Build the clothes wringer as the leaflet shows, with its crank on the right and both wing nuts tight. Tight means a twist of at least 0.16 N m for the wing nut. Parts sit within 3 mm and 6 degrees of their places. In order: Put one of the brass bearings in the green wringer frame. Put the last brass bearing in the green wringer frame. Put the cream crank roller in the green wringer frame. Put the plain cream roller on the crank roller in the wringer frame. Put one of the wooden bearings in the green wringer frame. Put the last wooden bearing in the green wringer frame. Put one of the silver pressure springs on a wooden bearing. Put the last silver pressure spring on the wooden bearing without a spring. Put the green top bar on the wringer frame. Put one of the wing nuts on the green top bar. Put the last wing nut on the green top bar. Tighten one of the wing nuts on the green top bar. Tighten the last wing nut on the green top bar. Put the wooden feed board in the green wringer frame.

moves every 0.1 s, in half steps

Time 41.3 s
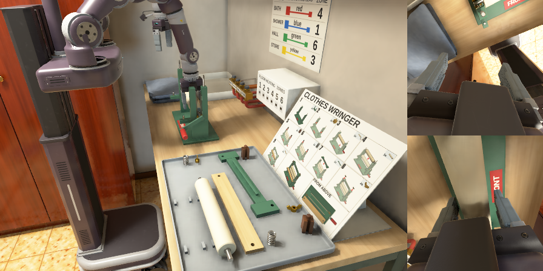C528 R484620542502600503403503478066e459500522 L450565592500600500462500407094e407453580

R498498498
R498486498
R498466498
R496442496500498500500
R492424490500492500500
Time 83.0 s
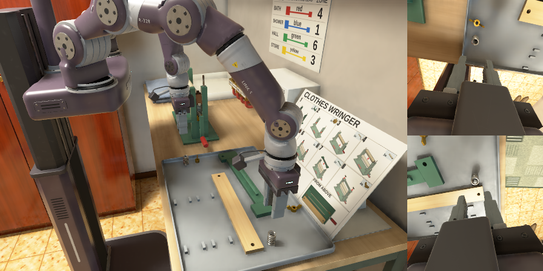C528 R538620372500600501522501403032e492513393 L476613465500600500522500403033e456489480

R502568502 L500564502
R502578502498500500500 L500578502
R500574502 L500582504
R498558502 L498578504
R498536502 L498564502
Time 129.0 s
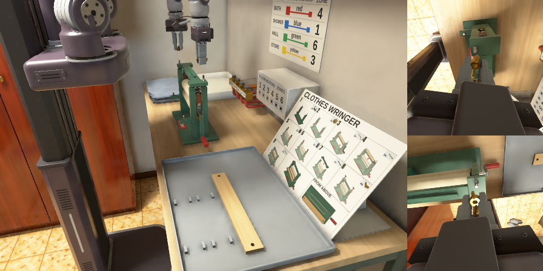C528 R496565516500600500529500404016e461461478 L468565583500600500600500494016e437450558

R498498496 L498498496
hold
hold
R498498498
hold
L500496496
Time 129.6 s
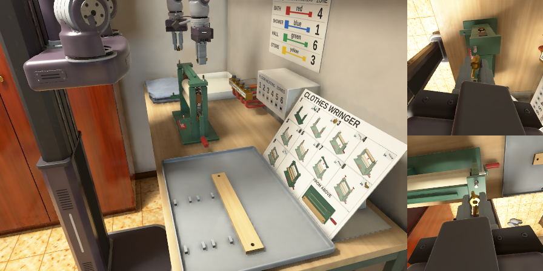C528 R496565516500600500529500404016e461461478 L468565583500600500600500495016e437450558

R500498496
hold
hold
hold
R498502498 L498502498
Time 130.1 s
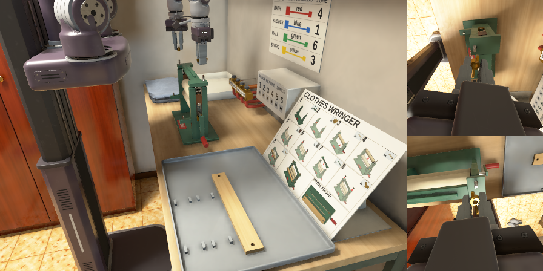C528 R496565516500600500529500404016e461461478 L469565583500600500600500495016e437450557

R498506496 L498506500
R500510496502498500500 L498510500
R500514494 L496512500
R498520494 L496516500500502500500
R498526496 L496520498
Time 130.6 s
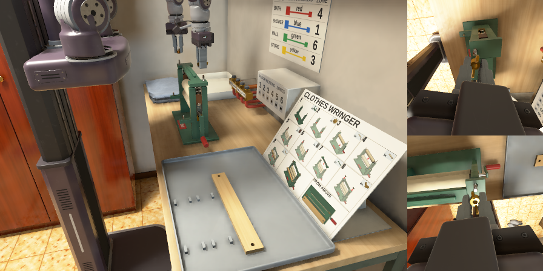C528 R496569515500600500530500405016e462463478 L468569584500600500600500494016e439452559

R498528496 L498526498
R500526498 L498530498
R498522498 L498526498
R498518496 L498520498
R498512496 L498512498
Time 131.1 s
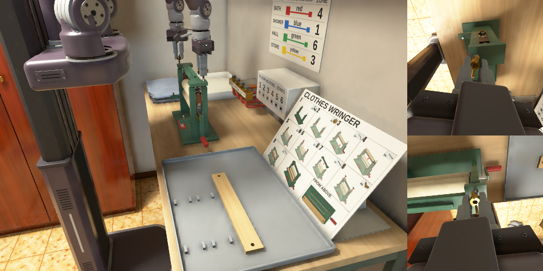C528 R496576515500600500530500405016e464467480 L468576584500600500600500494016e442457562

R498508496 L498508496
hold
hold
hold
R496504498 L498504498
R498512498 L498512498
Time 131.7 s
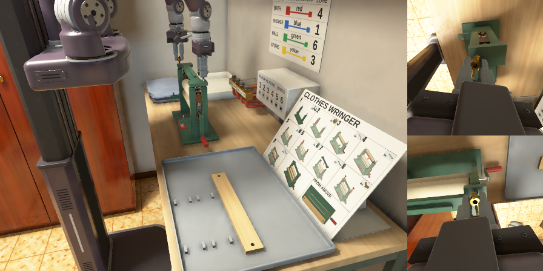C528 R496577515500600500530500405016e464468481 L468577584500600500600500494016e443458563

R498516498 L498516498
R498514498 L498514498
R498508498
L500502496
hold
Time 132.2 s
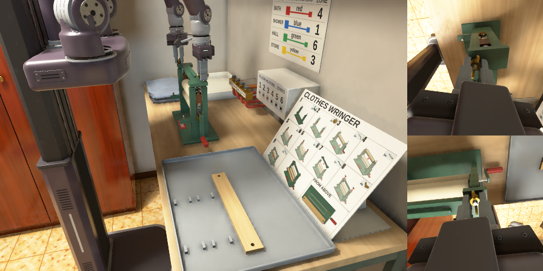C528 R496580515500600500530500405016e465470482 L468580584500600500600500494016e444460564

hold
R498502500500548500500 L500502498500548500500
R498502502500598500500 L500502496500596500500
R500500502500616500500 L500500498500616500500
R500500502502616500500 L500498498500618500500
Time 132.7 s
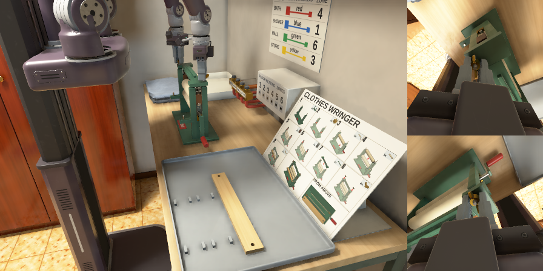C528 R496580516500600500474500404016e465471482 L468580584500600500581500442016e444460564

R502498500502616498504 L502498498502618500504
R504498500500616498500 L502498496502616500500
R504498498500616498500 L504498496502616500500
R504498498500616498500 L504498496500620500500
R504498496500616498500 L504496494500620500500
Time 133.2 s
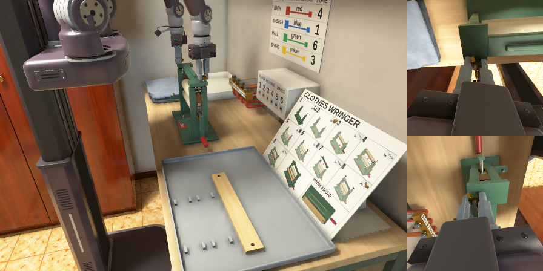C528 R497580516500600499402500479015e466471482 L468581584499600500486500401016e444460564

R504498496500608498538 L502496494500610500538
R504498496500568498500 L502496492500570498500
R500498494500524500500
hold
R492496496 L498498496
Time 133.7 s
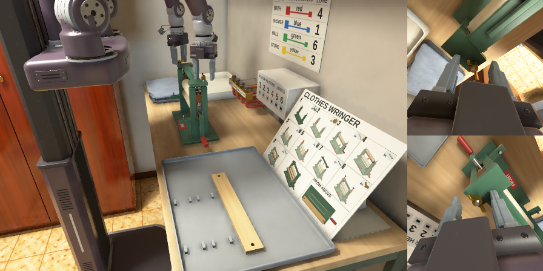C528 R498580516500600499405500531053e466471482 L468580583500600500438500421054e444460564

R473490481500492498500 L505490476500492500500
R455484463500484500500 L513482452500486500500
R453486463502480500500 L510484446500482500500
R459494473500480500500 L503492452500482500500
R466498493500482500500 L491498464500482500500
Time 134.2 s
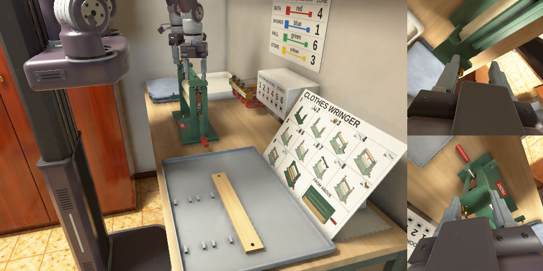C528 R489578510501600500402501518054e461465479 L470578574500600500449500414054e445457557

R470500511500482502500 L477500475498482500500
R477498525500480502500 L464500487498482500500
R483498534500480500500 L456500499500482500500
R495498542500482500500 L456500511500480500500
R507498542500482500500 L461498521500480500500
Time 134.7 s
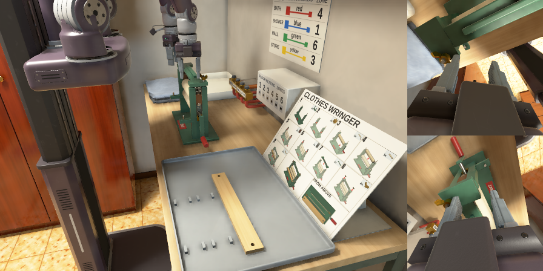C528 R484578516500600499400500501053e458466483 L462578572500600500464500407054e441455557

R519500531502480500500 L475498529500482500500
R526500517502480500500 L491500530500482500500
R532500499502482500500 L511500528500482502500
R534498483502482500500 L525498523500482502500
R531498467500482500500 L540498515502482500500
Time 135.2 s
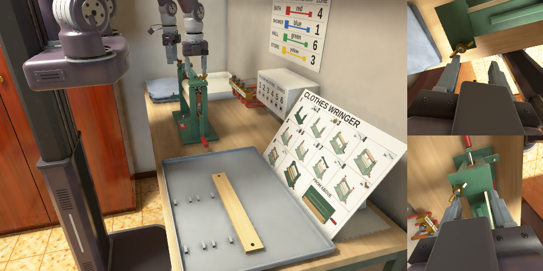C528 R491578520500600500401500483053e462469484 L461578580500600499481499402053e441457562

R525498455500480500500 L550498507502482498500
R515500448500480500500 L554498496502482498500
R504500444500482498500 L552496485502482500500
R493500448500484498500 L539496473500482500500
R481498459500482500500 L525498467500482498500
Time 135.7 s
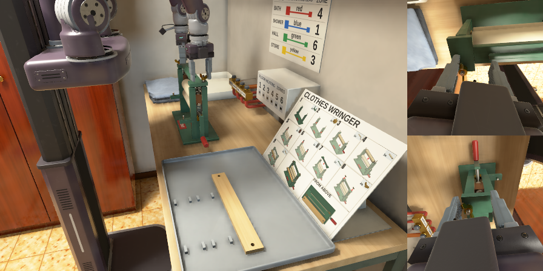C528 R495578509501600500406501467054e464466477 L474578579499600500496500400054e447459559

R469498477498482500500 L505498466500482498500
R464498493498482500500 L489498466500482498500
R464498509498482502500 L475500471500482498500
R467498521500480502500 L463498477498482500500
R475500531500480500500 L458498487498482500500
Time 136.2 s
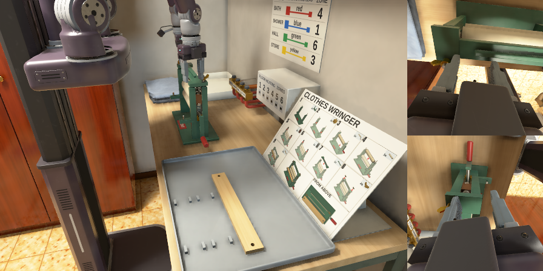C528 R487578508500600500413500450054e460464478 L472578571500600500515500401054e446457556

R483500536500480500500 L454500497500482500500
R497498536502482500500 L462498511500482500500
R511498530502482500500 L475500521500480500500
R527498519502482500500 L493500528500480500500
R536500505502482500500 L507500534500482502500
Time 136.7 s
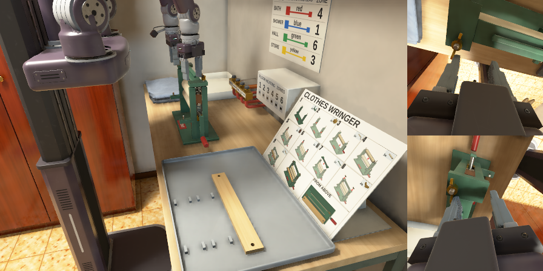C528 R486579515500600500422500437052e460467482 L464579574501600500531500405053e442457559

R542500491502480500500 L523498535500482502500
R541500479500482500500 L533498531500484500500
R528498483500490498500 L525498519502490498500
R510498490
R500498494500500500500
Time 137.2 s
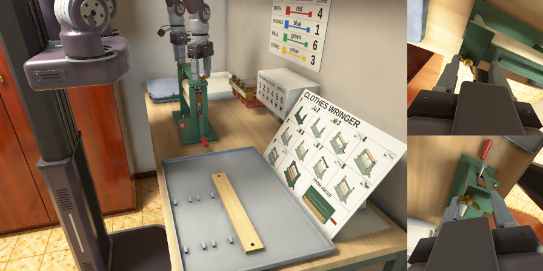C528 R496579513501600500432500427053e464468480 L469579581500600500543500410054e444459562

L498496496
hold
L498498496500500500500
hold
R504500486500496500500 L510498500500496500500
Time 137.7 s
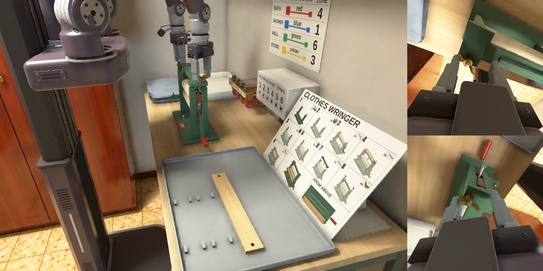C528 R496579513500600500432500426054e465468480 L469579581500600500544500410054e444459562

R517500470500488500500 L530498505500488500500
R521498459500484500500 L544498503500484500500
R513498458500482500500 L542498493500482500500
R497500462500482500500 L532498483500482498500
R479500469500482500500 L517496472500482498500
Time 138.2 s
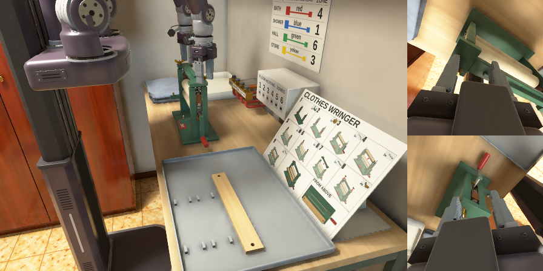C528 R498579504500600501445501417054e467466475 L479579580500600500557500418054e449461561

R467498481500482500500 L501498464500482500500
R460498493500480500500 L485498460500482500500
R458498507498480500500 L471498463500482500500
R459498519498482500500 L463498471500482500500
R469498527500482500500 L460498483500480500500
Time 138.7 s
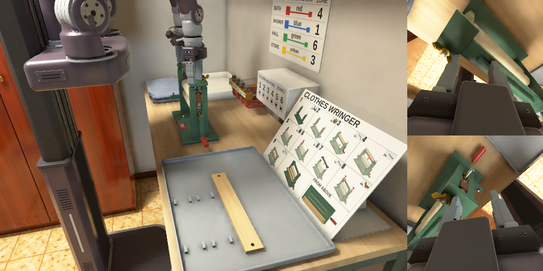C528 R489579505501600500458500409053e462464476 L475579572500600500569500427053e448459556

R485500530500480500500 L464498499500480500500
R503500530500480502500 L470500513500482500500
R521498527502482502500 L481500527500482500500
R535498519502482500500 L493500536498482500500
R544498509502482498500 L505500544500482500500
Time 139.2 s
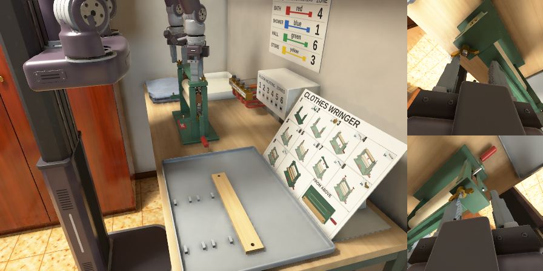C528 R493579512500600500477500403053e463467480 L469579578500600499582499442053e445458560

R550498499502482498500 L517500546500482502500
R554498489500482498500 L531498543502482500500
R545500477500482500500 L539498533502482500500
R531500469500482500500 L538498517500482500500
R515500464500482500500 L534496499502482500500
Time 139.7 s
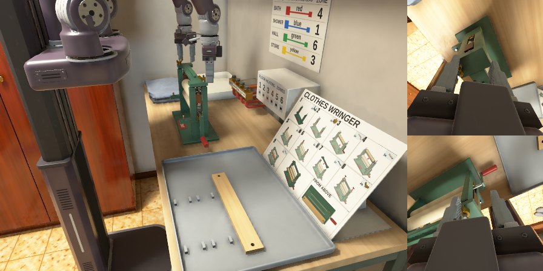C528 R504579508500600500495500400054e469469477 L478579587499600499590501457054e448462564

R497498464500482498500 L526496483502482498500
R479498467500482500500 L517496470500482498500
R467498473500480500500 L507498460500482498500
R458500483500482500500 L495498456500482500500
R454500495500482500500 L483498456500482500500
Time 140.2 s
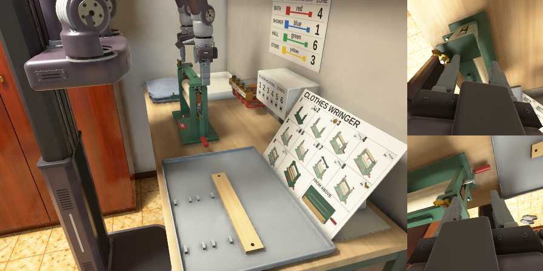C528 R499579502500600501510501401053e467466474 L481579580500600500596500471054e450462560

R458498507500480500500 L473498465500482500500
R469498519500480500500 L467498479500482500500
R483500526500482500500 L466500495498480500500
R501500532500482502500 L468500513498480500500
R517498534500480502500 L473500529500482500500
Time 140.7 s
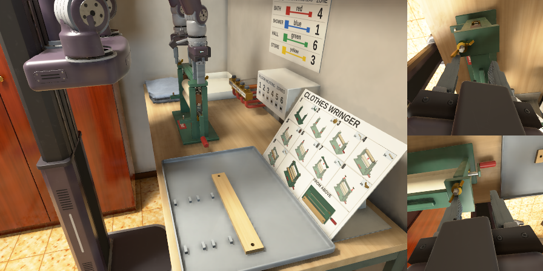C528 R493579507500600500528500404053e464466478 L474579577500600500599500489053e447459559

R533498531500482500500 L479500541500482500500
R529502529500464498500 L481502537500462500500
R513508528502430498500 L479508521500430500500
R497510518502430500494 L480510507500430500494
R494504506502462500500 L488504498502462500500
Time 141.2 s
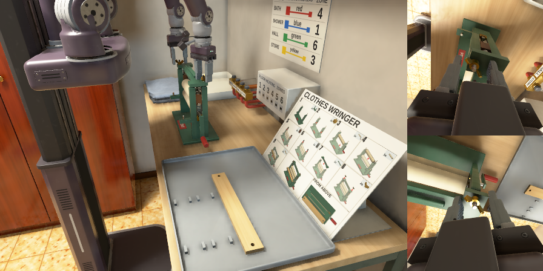C528 R497581516500600500568500427047e466471482 L468581584500600499594500535048e444461564

R498498498500490500494 L496498494502490500494
R498498494500500500500
R498500496500500500494 L500498496500502500494
hold
R498498500500500500494 L498498500500500500494
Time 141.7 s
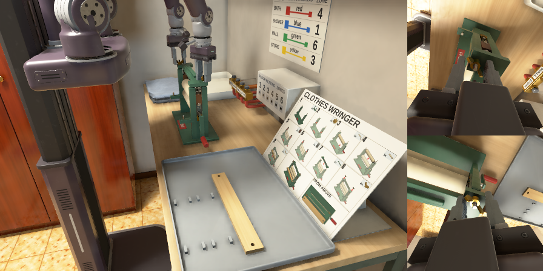C528 R497581515500600500570500428035e466471482 L468581584500600500593500536036e444461564

hold
R498498496502502500494 L496498496500500500494
hold
R498498496500500500494 L498498496500500500494
hold
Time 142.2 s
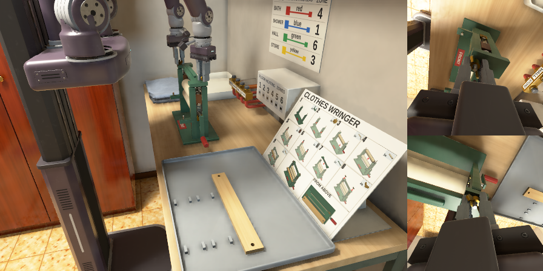C528 R497581515499600500569501428017e466471482 L468581584500600500593500536019e444461564

R498498498500500500494 L498498498500500500494
hold
R500498496 L498498496500500500494
hold
R500498496500520498495 L498498496502520500500
R500498496500554498504 L498498496502556500500
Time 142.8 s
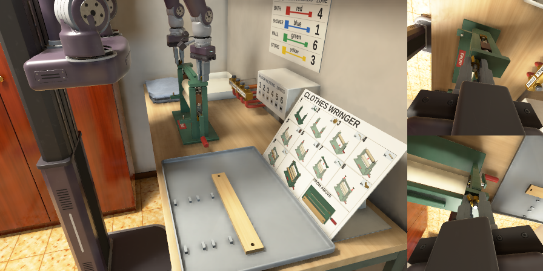C528 R497581515500600500561500421015e466471482 L468581584500600500597500526015e444461564

R500498496500580500500 L498498496500580500500
R500498496500590500500 L498498498500588500500
R500498496500588498500 L500498498500588500500
R500498496500590498500 L500498498502590500500
R500498496500570500500 L500498498502570500500
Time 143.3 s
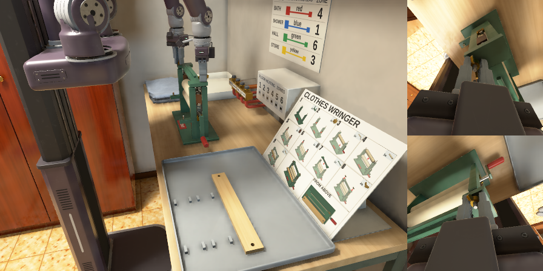C528 R497581515500600500487500401015e466471482 L468581584500600500586500449016e444461564

R500498496500536500500 L500498496500534500504
R500498496500512500504 L500498496500512500504
hold
R500498496500506500504 L500498496500504500504
hold
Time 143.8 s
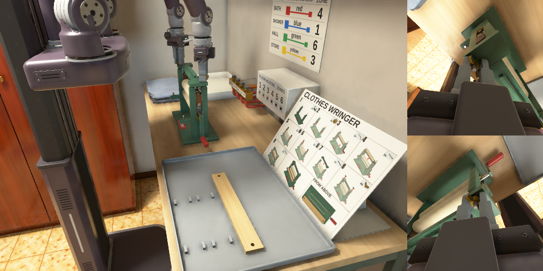C528 R497581515500600500479500402018e466471482 L468581584500600500582500443019e445461564

hold
R500498496500504500524 L500498496500504500523
hold
hold
hold
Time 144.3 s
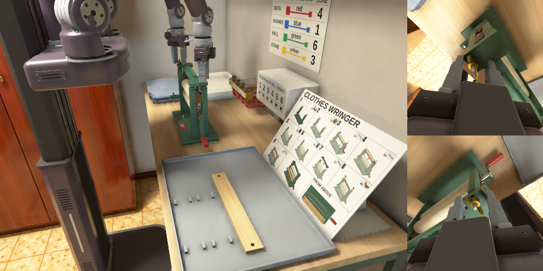C528 R498581515500600500477500403042e466471482 L468581584499600500581500441042e445461564

R496488498 L496486498
R496470496 L496468498
R500452484500494500500 L498456496500508500540
R503440466500484500500 L498454492500524500540
R508436444500472500500 L496460488500542500532
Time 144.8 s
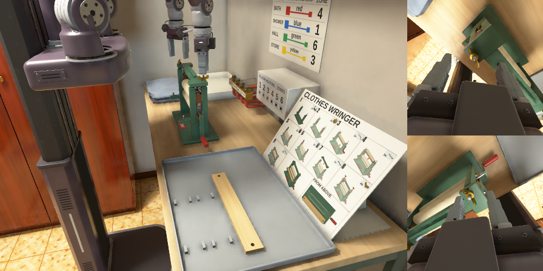C528 R498571511500600500485500401042e464464478 L468573583500600500573500432084e441455561

R512440422500460500500 L496472484500558500500
R513448406500454500518 L496482482500566500500
R515458398498452500500 L496484484500568500500
R515472396498450500500 L494486484500568500500
R517486391498450502500 L494486484500570500500
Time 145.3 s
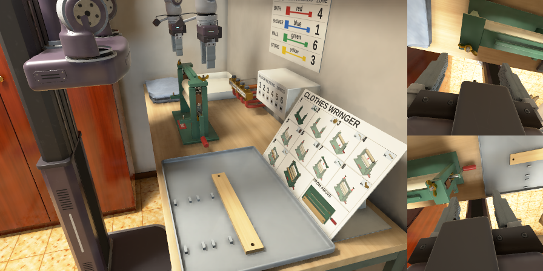C528 R502560488501600501524501403060e461453461 L467568580500600500526500403094e438451557

R517496389498452502500 L496486484500570500500
R517500387498450500500 L496484484500568500500
R515506390498450500500 L496486484502562500500
R513516394498450500500 L496488488502550500500
R513534404498452498500 L496492492500532500500
